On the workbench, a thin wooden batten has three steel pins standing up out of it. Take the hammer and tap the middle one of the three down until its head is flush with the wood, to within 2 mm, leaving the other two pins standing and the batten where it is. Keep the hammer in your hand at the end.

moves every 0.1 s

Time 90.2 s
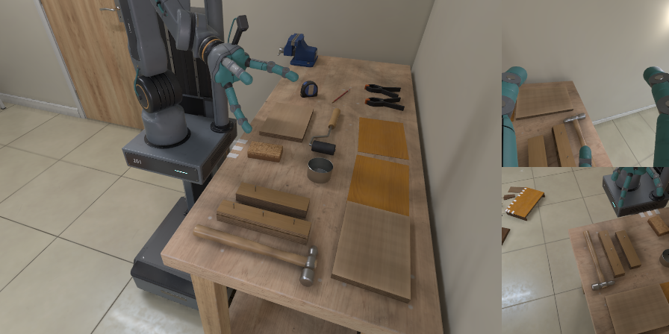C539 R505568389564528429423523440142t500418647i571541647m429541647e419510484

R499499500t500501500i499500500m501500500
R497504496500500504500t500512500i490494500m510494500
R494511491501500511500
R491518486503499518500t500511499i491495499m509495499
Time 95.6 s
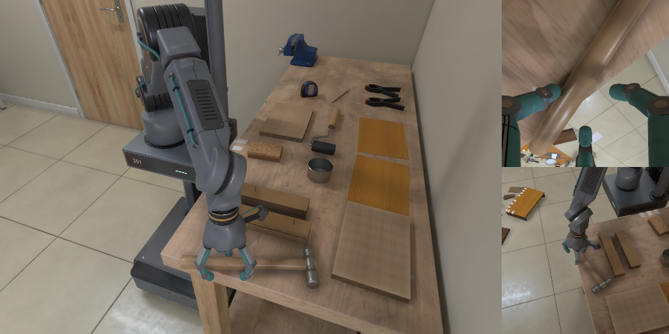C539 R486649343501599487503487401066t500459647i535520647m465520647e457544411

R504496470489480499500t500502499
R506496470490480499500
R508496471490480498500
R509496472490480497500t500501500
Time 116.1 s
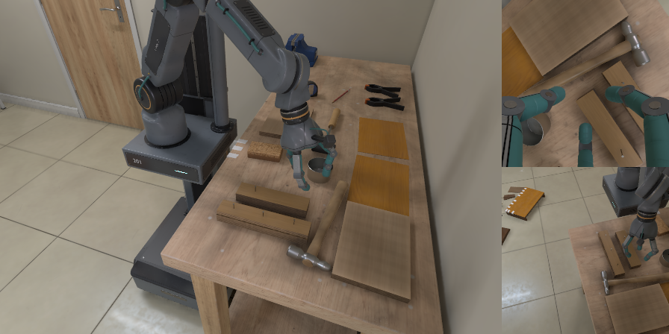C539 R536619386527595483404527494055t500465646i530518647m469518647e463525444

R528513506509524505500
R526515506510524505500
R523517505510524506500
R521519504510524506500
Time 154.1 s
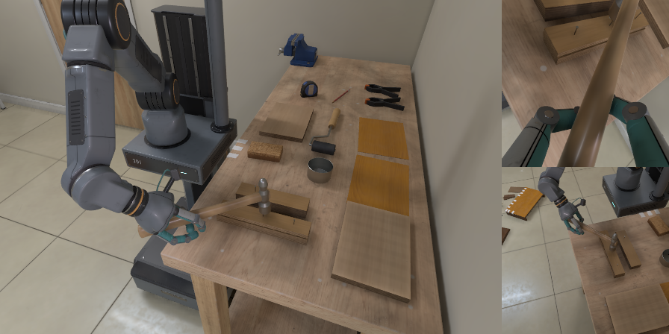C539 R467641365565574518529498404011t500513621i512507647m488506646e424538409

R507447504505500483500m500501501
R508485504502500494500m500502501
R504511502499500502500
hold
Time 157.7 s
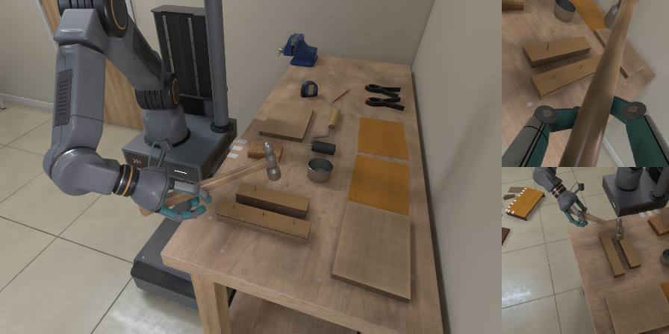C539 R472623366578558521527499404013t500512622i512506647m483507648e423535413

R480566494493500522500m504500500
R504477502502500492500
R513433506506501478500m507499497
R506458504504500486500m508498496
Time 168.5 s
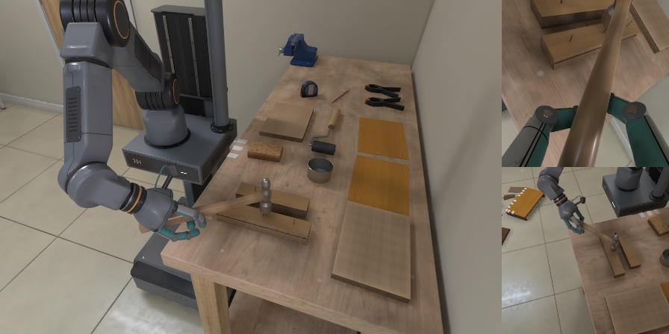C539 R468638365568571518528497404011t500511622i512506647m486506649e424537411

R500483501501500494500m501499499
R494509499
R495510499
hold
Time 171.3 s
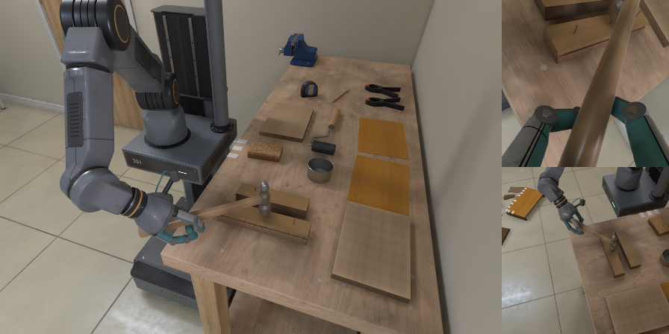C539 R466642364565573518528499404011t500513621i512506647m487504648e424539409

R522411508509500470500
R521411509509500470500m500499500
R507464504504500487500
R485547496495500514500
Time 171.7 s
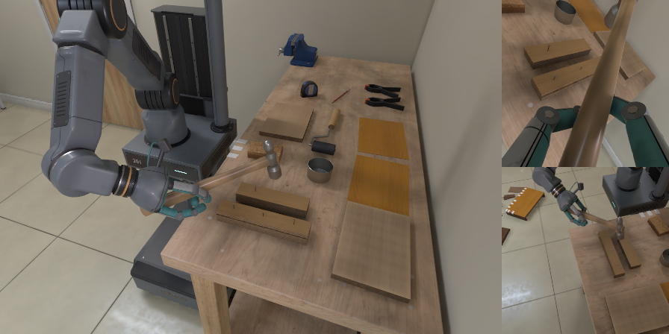C539 R472620366580555522527499404010t500512622i512506647m487504648e423535413

R470606491489500535500
R481564495493500521500
R506472503503500490500
R522408508509500469500
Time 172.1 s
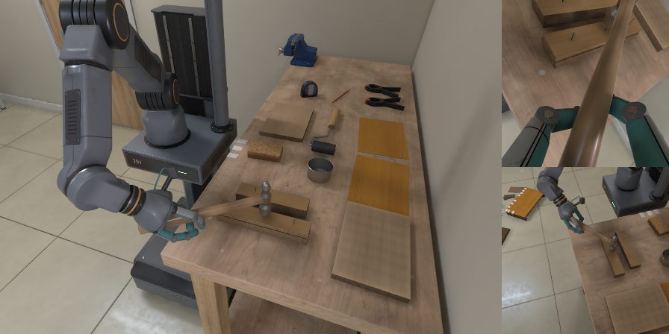C539 R468635365571568520528499404010t500512622i512506647m487504648e424539409

R521414508509500471500
R505473503503500490500
R483555495495500517500
R470607491489500535500
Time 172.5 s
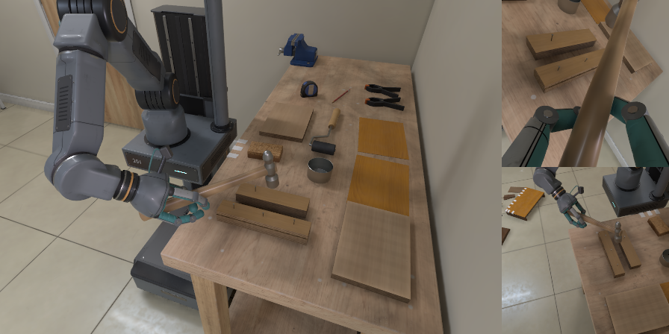C539 R469629366575563521528499404010t500512622i512506647m487504648e423536412

R483557496494500518500
R509462504504500487500
R523406509510501469500
R520416508509500472500
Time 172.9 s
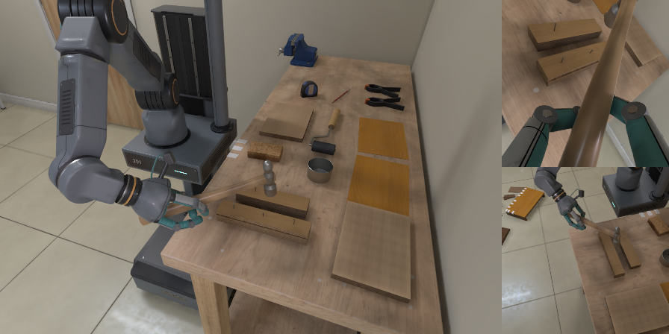C539 R470628366575563521527499404010t500512622i512506647m487504648e423536411

R502482502502500493500
R481562494493500519500
R470606491489500535500
R485550496495500516500
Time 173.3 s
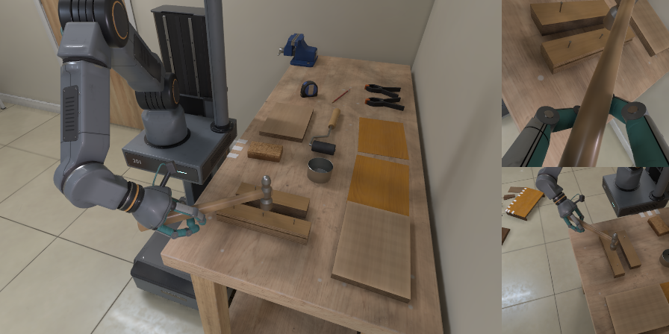C539 R466640365566572519528499404010t500512621i512506647m487504648e424538410

R508462504504500487500
R513435505506500478500
R504465503503500488500
R495501500500500499500
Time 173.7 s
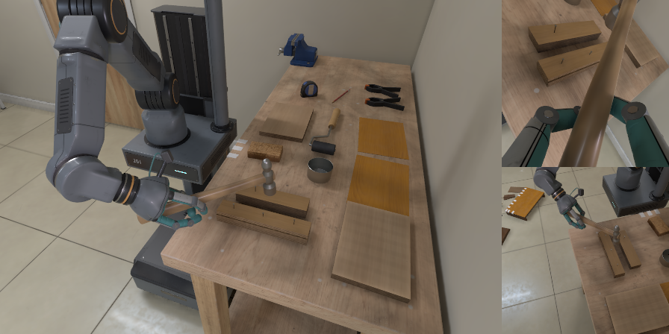C539 R469628366575563521528499404010t500512622i512507647m487504648e423536411

R494512498
Rt500503496
hold
hold
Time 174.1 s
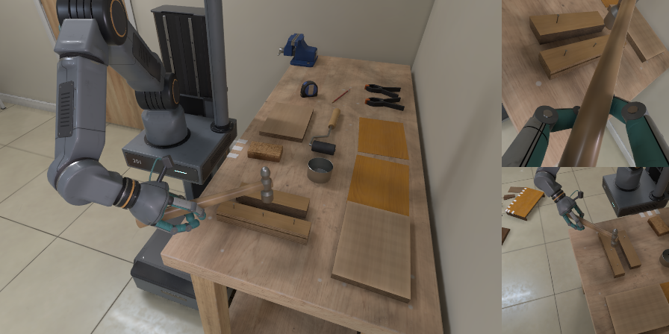C539 R468631365573565520527499404010t500512622i512506647m487504648e423537411

hold
R508474504502500490500
R516453507504499482500
R516452507504499482500
R507477504502500490500
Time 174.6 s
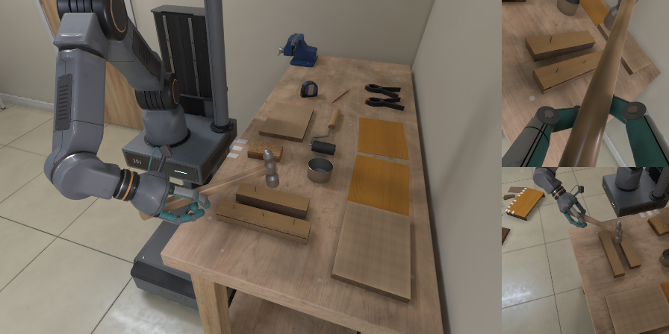C539 R471623366579558522528498404010t500512622i512506647m487504648e423535413

R488539497495500512500
R471600491489500533500
R475586493490500529500
R498502500500500500500
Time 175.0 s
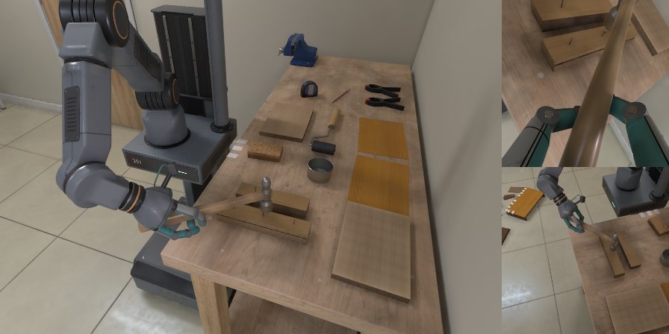C539 R468637365569570519528497404010t500512622i512507647m487504648e424539409

R520420508508500473500
R522409509510500469500m501498500
R512449505505500482500m501499500
R489532497497500509500
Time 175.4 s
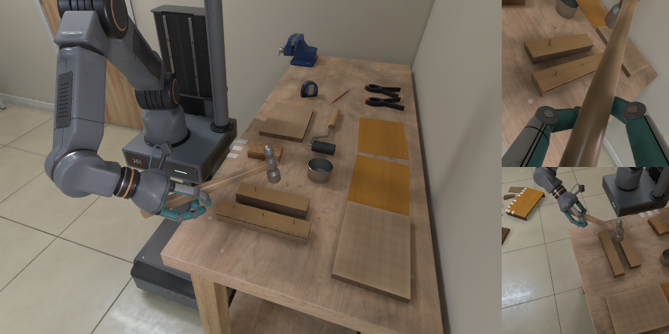C539 R472620367580556522528497404010t500513621i512506647m487503648e423535413

R471600491489500533500
R477579493492500526500
R501492501501500497500
R521415508509500471500
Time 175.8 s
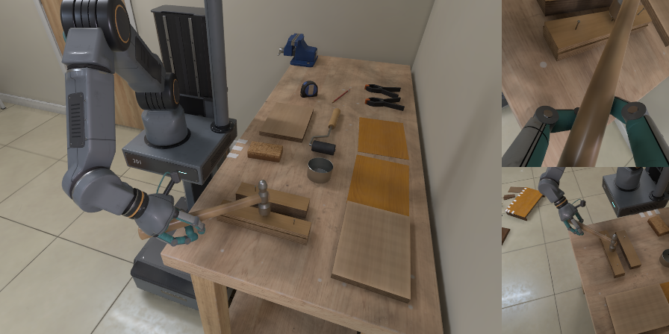C539 R466643364565574517529497404010t500513620i512507647m487503648e424539409

R522410509509500470500m500499500
R510456504504500484500
R487539497496500512500
R470603491489500534500
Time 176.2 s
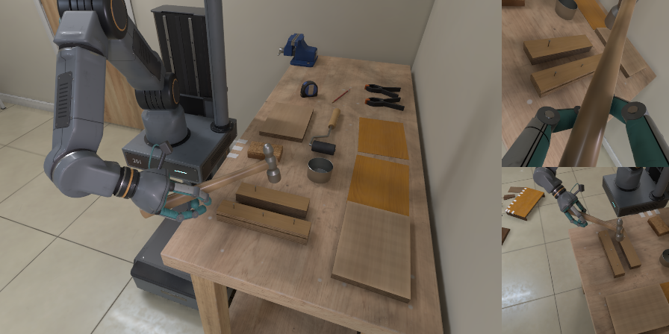C539 R472621366580556521528497404010t500513621i512506647m487503648e423535412

R479571494493500523500
R504481502502500493500
R522411508509501470500m501499500
R521412509509500471500m501498500
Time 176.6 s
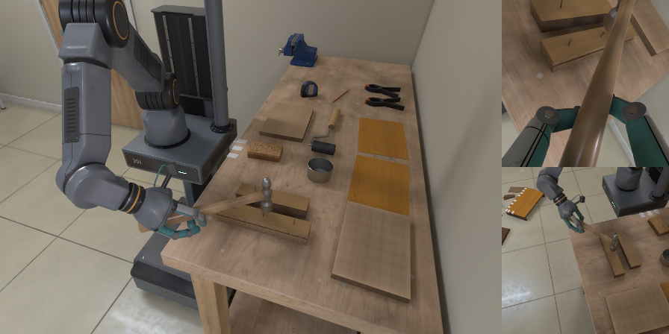C539 R469632365573565520528497404009t500512622i512507647m488503648e423537411

R507464504503500488500m501499500
R485547496495500515500
R470605490489500535500m500499500
R482564495493500521500
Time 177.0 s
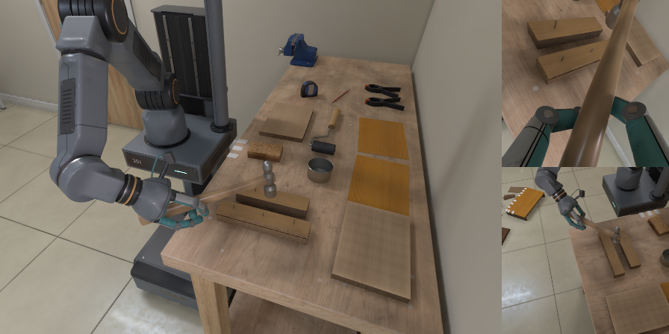C539 R468634365571568519528497404009t500512622i512507647m488502648e424537410

R507472503503500490500
R522408509509500469500
R520414508509500471500
R505473502503500490500
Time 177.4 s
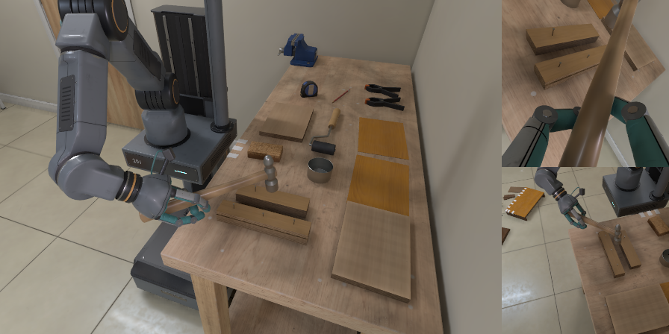C539 R472623366579558521528497404009t500512622i512507647m488502649e423535413

R484555495495500517500
R470606491489500535500
R483556496494500518500
R509462504504500487500
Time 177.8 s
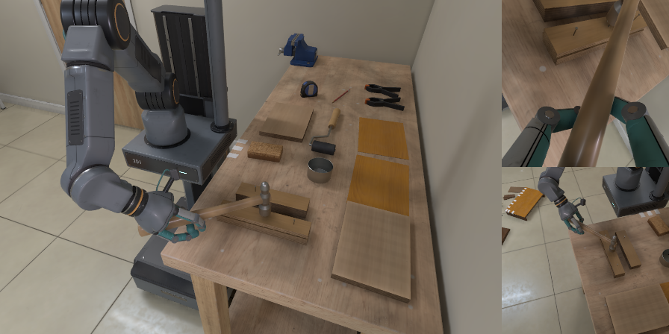C539 R466643364564574517529497404010t500513620i512507647m488502649e425539409

R522406508509501469500
R520417508509500472500
R502482502502500493500
R482562495494500519500
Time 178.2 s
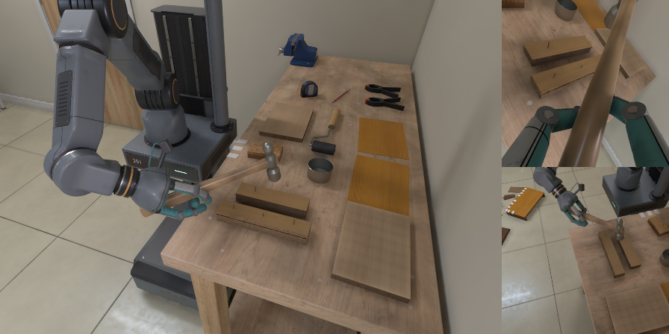C539 R472620367580556522528497404009t500512622i512506647m488502649e423535413

R470605491489500535500
R486548496495500515500
R511454505505500484500
R523406509509500468500
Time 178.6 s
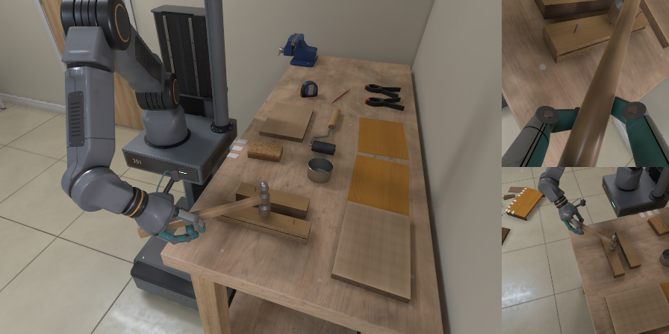C539 R467638365568571518529497404009t500512622i512507647m488502649e424538409

R519420508508500473500
R500490501501500496500
R479569493493500522500
R470603491489500534500
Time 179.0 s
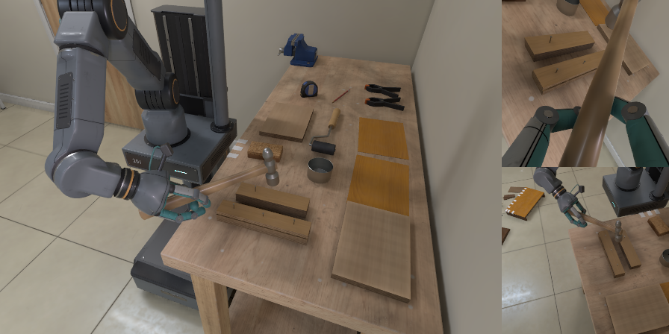C539 R470627366576562520528497404009t500513621i512507647m488502649e423536412

R488540497496500513500
R514446506506500481500
R523406509510501468500
R519424507
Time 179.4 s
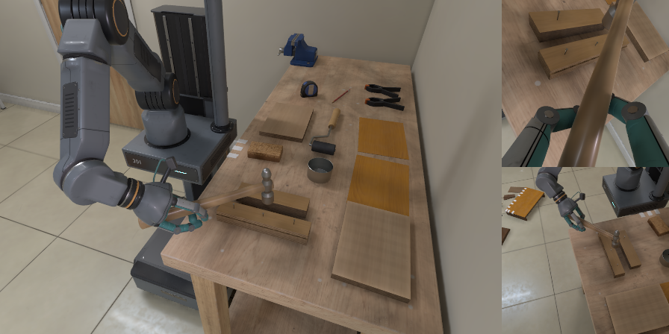C539 R469633365572566520528498404009t500512622i512507647m488502649e423536412

R498499500500500499500
R478576493492499525500
R471601491489499533500
R489533497496500510500
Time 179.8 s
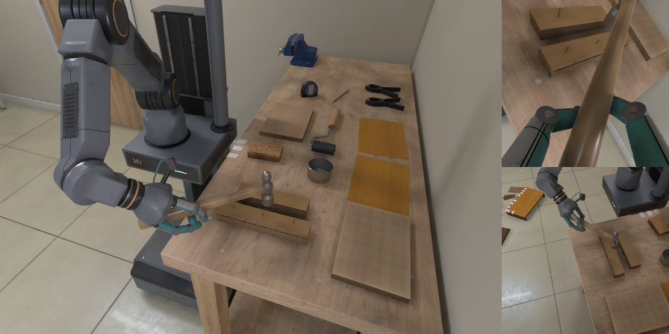C539 R469633365571567519528497404009t500512622i512507647m488502649e424538410

R510451504505501483500
R511438505506501479500m500499500
R503471502503500490500
R495504500500500500500
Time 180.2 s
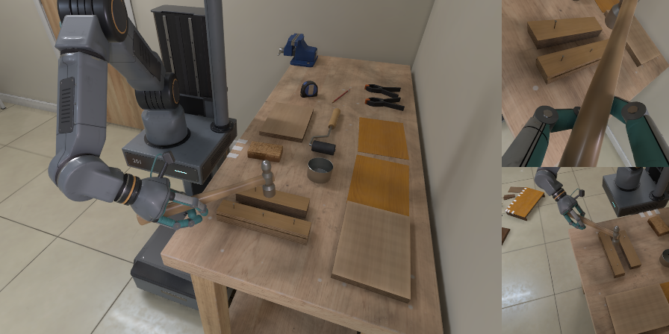C539 R469628365575563520528497404009t500512622i512506647m488502649e423536412

hold
R497504500500500500500
hold
hold
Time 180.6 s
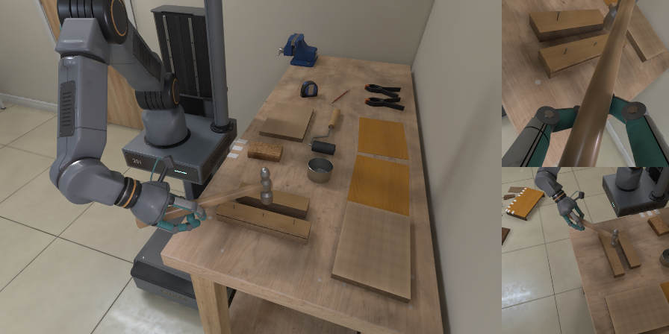C539 R468632365573566519528497404009t500512622i512506647m488502649e423537411

R499497501
R504484503503500494500
R513460506506500485500
R516451507507500482500
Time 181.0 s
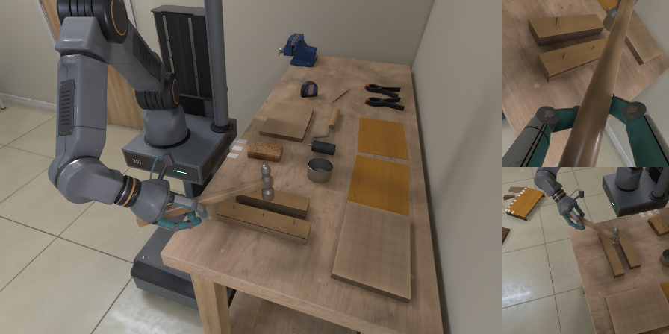C539 R470628365575563520528498404009t500512622i512506647m488502649e423536412

R512460505505500485500
R498507500500500501500
R480572494493500523500
R470608491489500536500
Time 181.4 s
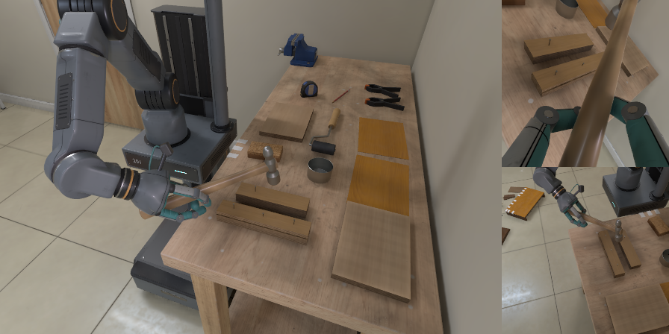C539 R471626366577560521528498404009t500513621i512506647m488502649e423536412

R486550496495500516500
R511455505505500484500
R522406509509500468500
R519420508508500473500
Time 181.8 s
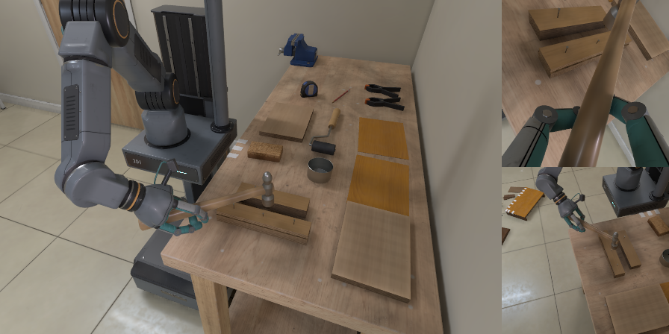C539 R471629366575563521528499404009t500512622i512507647m488501649e424536411

R500491501501500496500
R480570494493500522500
R471604491489500534500
R488539497496500512500
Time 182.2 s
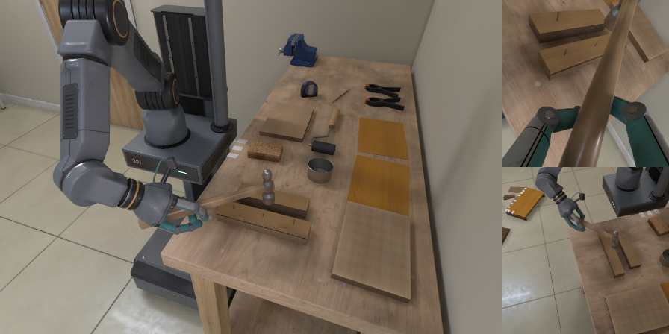C539 R468638365569570519528498404009t500512621i512507647m488501649e424538409

R513445506506500481500
R522405509510500468500
R518424507
R498499500500500499500
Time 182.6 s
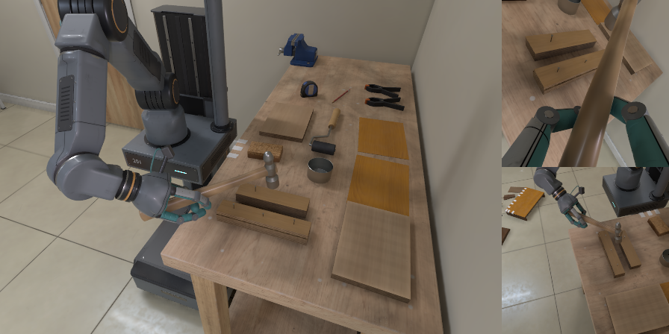C539 R472622367580556522528499404009t500512621i512507647m488501649e423535413

R478576493492500525500
R472601492489500533500
R490530498497500509500
R515438506507500479500
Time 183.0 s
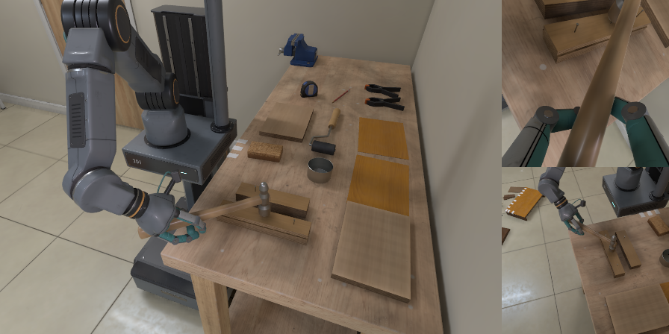C539 R467643365565574518529498404010t500513620i512507647m488501649e425540408

R522405509510501468500m500499500
R517429507507500476500
R496508500499500501500
R476583492491500527500
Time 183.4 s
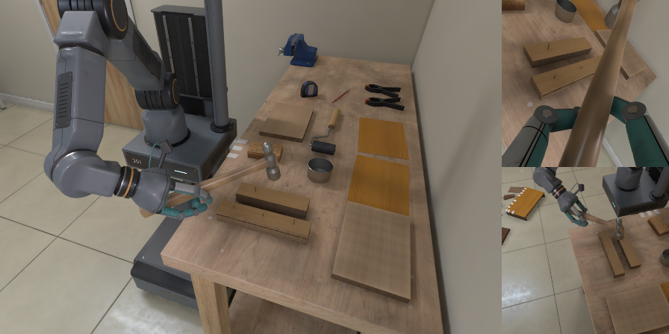C539 R473620367580555522528499404009t500512622i512506647m488501649e423535413

R473597492490500532500
R493520499498500507500
R517430507507500476500
R522405509510500468500
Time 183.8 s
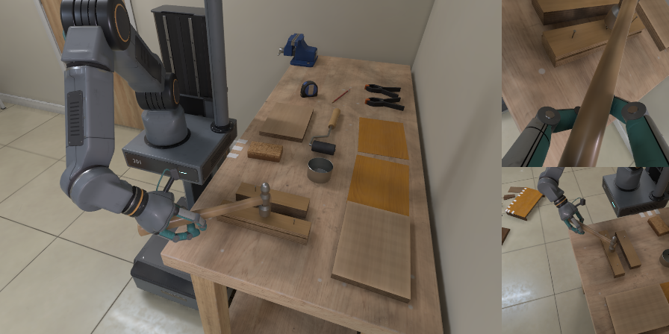C539 R467640365567572519528499404010t500513620i512507647m488501649e424538410

R515435506507500477500
R494516498498500504500
R475590492490500529500
R474591492490500530500
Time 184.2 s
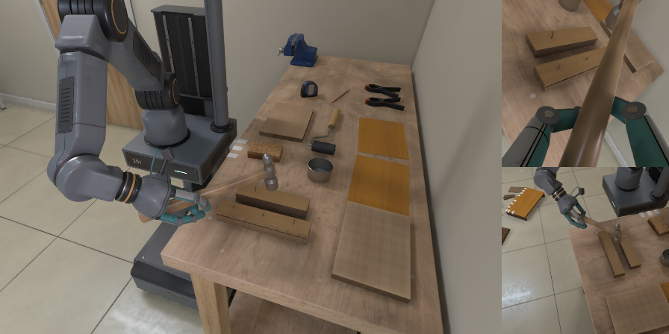C539 R471625366577560522528498404009t500513621i512507647m488501649e424537411

R495511500499500503500
R518424507508500475500
R522407509510500469500m500499500
R513442505506500480500
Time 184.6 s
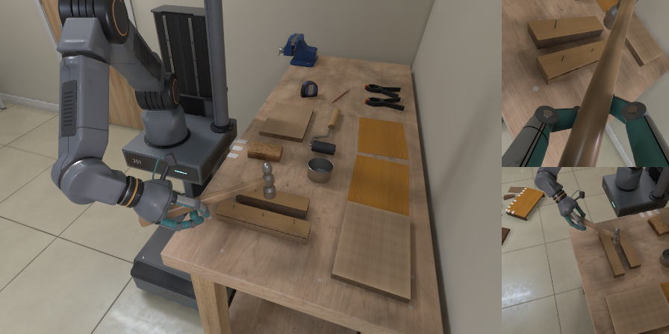C539 R470630366574564521528499404009t500512622i512506647m488501649e423536412

R492524498498500507500
R473596492490500531500
R476585493491500528500
R498501501500500500500
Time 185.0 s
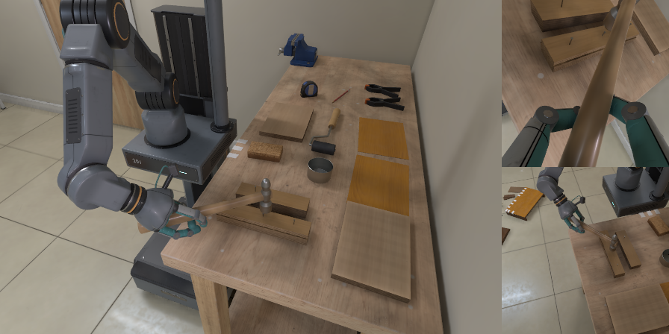C539 R467641365566573519529499404009t500513621i512506647m488501649e425539408

R519419507508500473500
R522408509509500469500t500501499m500499500
R512448505505500482500t500503496
R490531497497500509500
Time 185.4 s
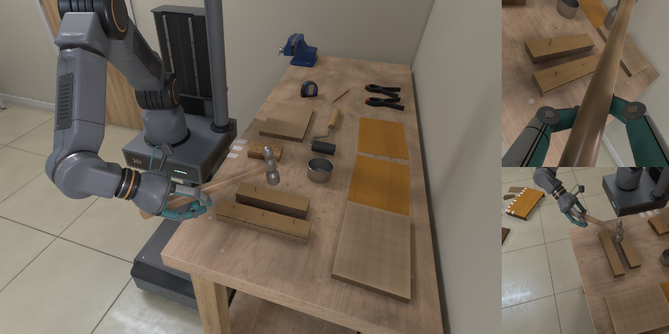C539 R472621367580556522528498404009t500512622i512506647m488500649e423535413

R472599491490500533500
R477578493492500526500
R501491502501500497500
R520415508508501471500
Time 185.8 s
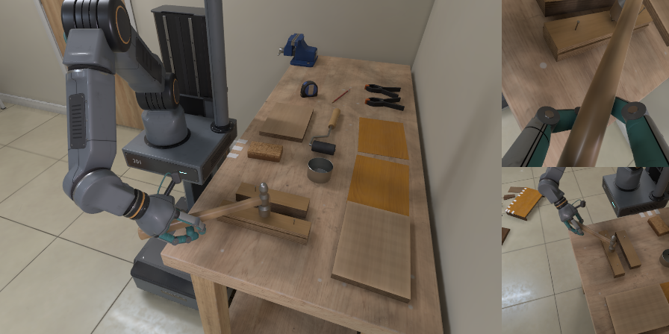C539 R467643364564574518529499404010t500513620i512506647m487500649e425539408

R521410509509501469500m500499500
R509457504504500484500
R488540496496500512500
R471604491489499534500
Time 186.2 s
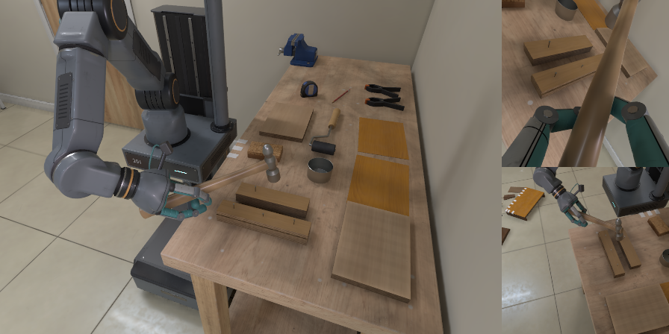C539 R472621366580556522528498404010t500512622i512506647m488500649e423536412

R480572494493500524500
R503482502502500493500
R521411508509500470500
R521411508509500471500m500499500
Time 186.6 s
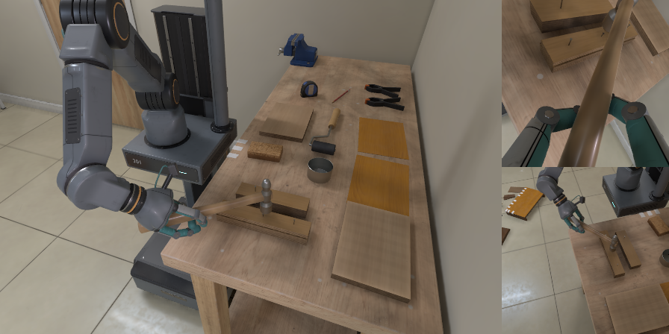C539 R470632365573565520528499404009t500512622i512507647m487500649e424537410

R507464504503500488500
R486547496495500515500
R470605491489500535500
R481563495493500521500
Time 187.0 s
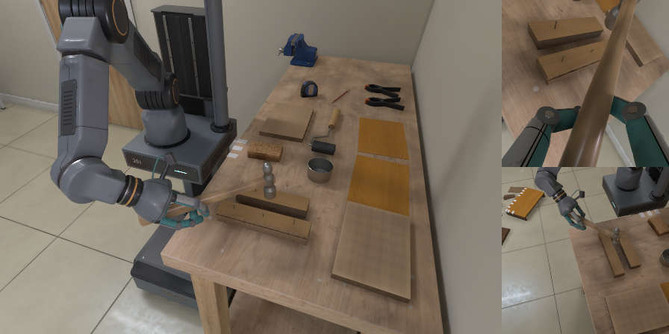C539 R469635365570568520528498404010t500512622i512506647m487500649e424538410

R506472503503500490500
R522408508509501469500
R521415508509500471500
R505473503503500490500
